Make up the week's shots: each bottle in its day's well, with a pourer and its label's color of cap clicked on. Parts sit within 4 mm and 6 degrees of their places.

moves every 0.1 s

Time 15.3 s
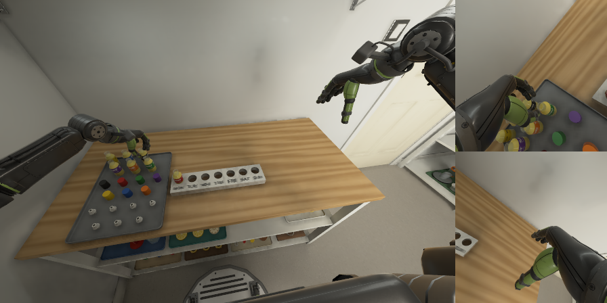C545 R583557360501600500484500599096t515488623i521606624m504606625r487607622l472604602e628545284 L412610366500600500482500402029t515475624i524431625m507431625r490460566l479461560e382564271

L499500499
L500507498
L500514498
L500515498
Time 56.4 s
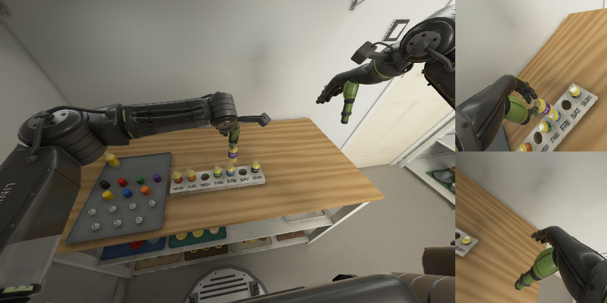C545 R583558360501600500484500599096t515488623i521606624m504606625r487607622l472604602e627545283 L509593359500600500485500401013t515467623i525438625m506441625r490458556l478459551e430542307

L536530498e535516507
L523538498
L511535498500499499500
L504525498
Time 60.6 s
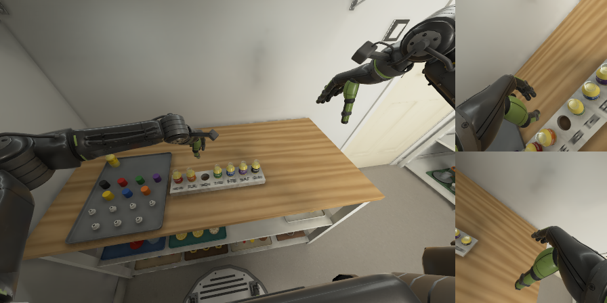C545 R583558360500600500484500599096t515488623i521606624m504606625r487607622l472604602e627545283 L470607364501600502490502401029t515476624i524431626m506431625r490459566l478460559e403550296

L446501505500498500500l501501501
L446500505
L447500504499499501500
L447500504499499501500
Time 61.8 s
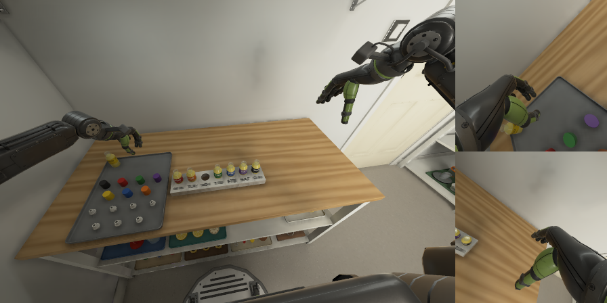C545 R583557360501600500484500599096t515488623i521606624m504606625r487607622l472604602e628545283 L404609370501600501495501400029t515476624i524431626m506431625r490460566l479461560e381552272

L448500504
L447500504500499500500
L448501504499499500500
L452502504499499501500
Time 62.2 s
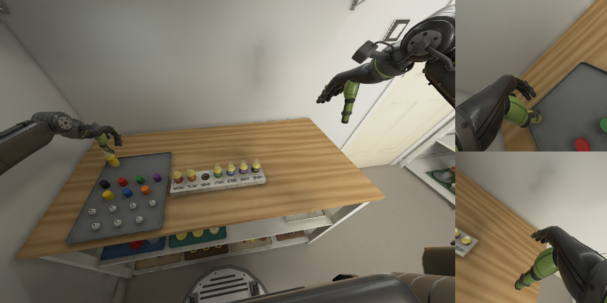C545 R583557360501600500484500599096t515488623i521606624m504606625r487607622l472604602e628545283 L378609372501600500498500400029t515476624i524431626m506431625r490460566l479461560e382554273

L461501503500499501500
L472500502
L485499500
hold
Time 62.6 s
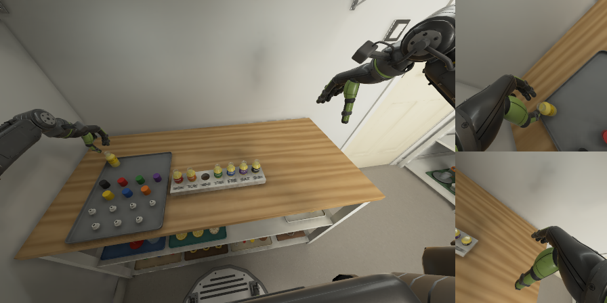C545 R583557360501600500484500599096t515488623i521606624m504606625r487607622l472604602e628545283 L366610373500600500498500400029t515476624i524431626m506431625r490460566l479461560e385556278

hold
hold
L500499499500499500500
hold
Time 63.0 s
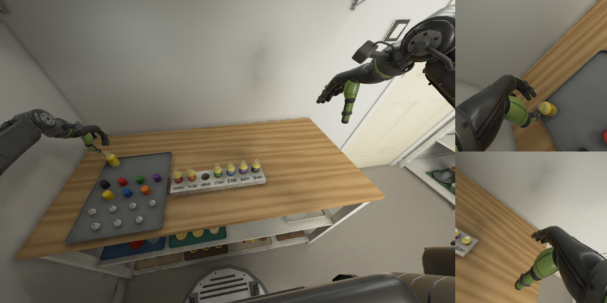C545 R583557360501600500484500599096t515488623i521606624m504606625r487607622l472604602e628545283 L365610373500600500499500400029t515476624i524431626m506431625r490460566l479461560e385556278

L500503499
L501511498
L501516498
L501515498
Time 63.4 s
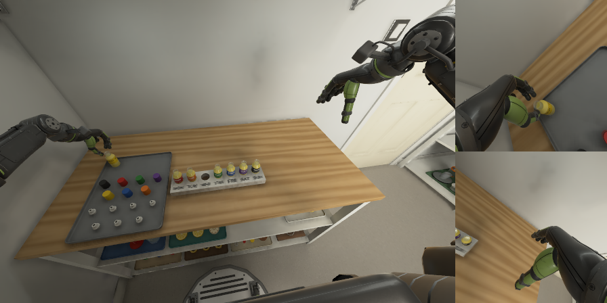C545 R583557360501600500484500599096t515488623i521606624m504606625r487607622l472604602e628545283 L365615373500600500499500400029t515476624i524431626m506431625r490460566l479461560e385558278

L500512499t500490501i500506500m500510501
L500511499
L501508499t500494500i500506500m500505500
L501503499t500498499m500502499
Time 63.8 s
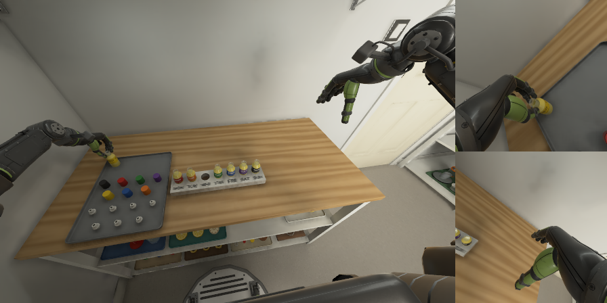C545 R583557360501600500484500599096t515488623i521606624m504606625r487607622l472604602e628545283 L365619373500600500499500400016t515469625i524437626m506439626r490460566l479461560e386561278

Lt501491497i499505498m500504498r500500499l500500499
Lt502482494i498508497m500509496r500500497l500500497
Lt502477492i498511496m499511495l501500497
Lr500500497
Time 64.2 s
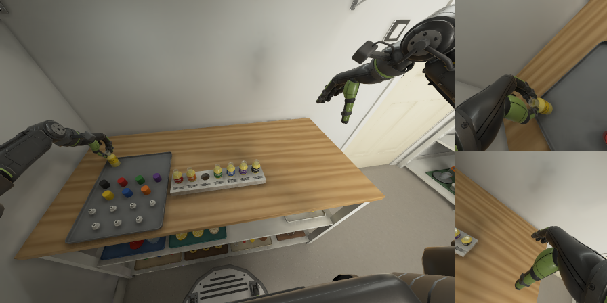C545 R583557360501600500484500599096t515488623i521606624m504606625r487607622l472604602e628545283 L365619373500600500499500400013t515467624i524437625m506441625r490460564l479461557e386561278

Li498511496r500500497l501499497
Lm500509496
Li498512496r500500497
L504493498r500500497l500500498e498493497
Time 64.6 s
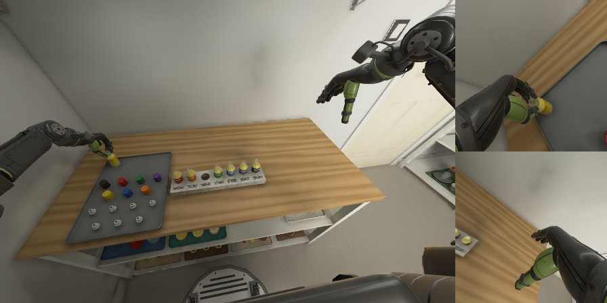C545 R583557360501600500484500599096t515488623i521606624m504606625r487607622l472604602e628545283 L365619373500600500499500400013t515467624i524437625m505441625r490460561l479460555e386561278

L511482497e493486494
L524475495r500499497l500500498
L539478491
L549482489
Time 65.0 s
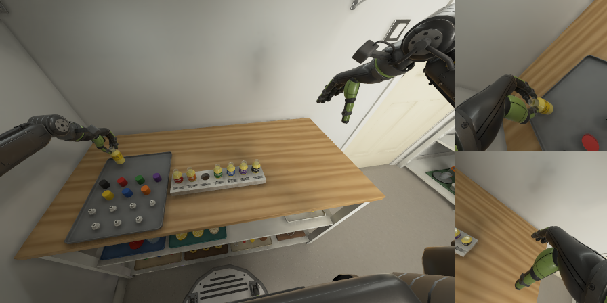C545 R583557360501600500484500599096t515488623i521606624m504606625r487607622l472604602e628545283 L378611370500600500499500400012t515467624i524437625m505442625r490459558l479460552e382554273

L552485489r499499498l500499499
L553485489500499500500
L553485489e500488500
L553486489e502488503
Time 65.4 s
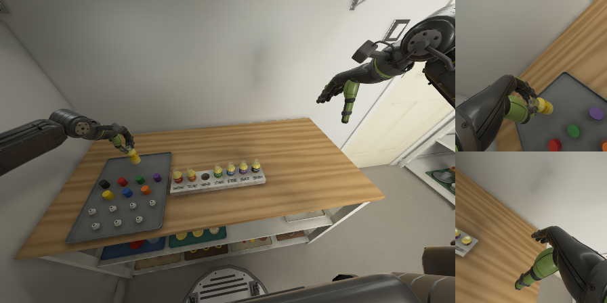C545 R583557360501600500484500599096t515488623i521606624m504606625r487607622l472604602e628545283 L401605366499600500500500400012t515467624i524437625m505442625r490458556l478459551e380550269

L552486489r500499499l500499499
L553486489
L553485489500499499500
L552485489
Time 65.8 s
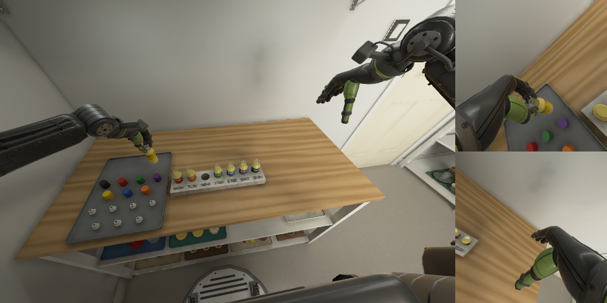C545 R583557360501600500484500599096t515488623i521606624m504606625r487607622l472604602e628545283 L424600362500600500501500400012t515467624i524437625m505442625r490457556l478458551e382547273

L552486488e514490519
L552486488e516489520
L552485489e519489522
L552487488500499500500e522492524
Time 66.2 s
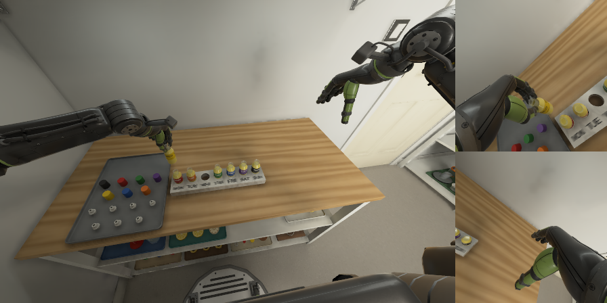C545 R583557360501600500484500599096t515488623i521606624m504606625r487607622l472604602e628545283 L447595357500600500502500400012t515467624i524437625m505442625r490457555l478458551e388542281

L553486489e525491525
L552493488e529493526
L551502488e530496525
L544516489500499499500e529505523
